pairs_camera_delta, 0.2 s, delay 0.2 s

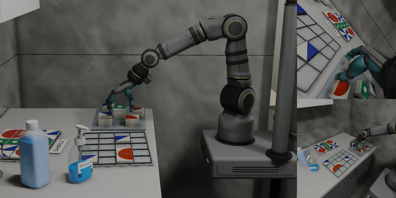R -101 38 1652, -1 96 27, -100 0 -4, 60, tips 13 3 105, 17 76 106, 4 75 105. Base. Camera 1490, 1 -96 -27

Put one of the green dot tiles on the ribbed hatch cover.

position x=-12 y=-28 z=+122 rotation rx=+0.2 ry=+1.2 rz=+0.2 grip=+1 thumb thumb_x=+0 thumb_y=+0 thumb_z=+0 index index_x=+0 index_y=+0 index_z=+0 middle middle_x=+0 middle_y=+0 middle_z=+0 | base forward=+0 left=+0 turn_left=+0.0
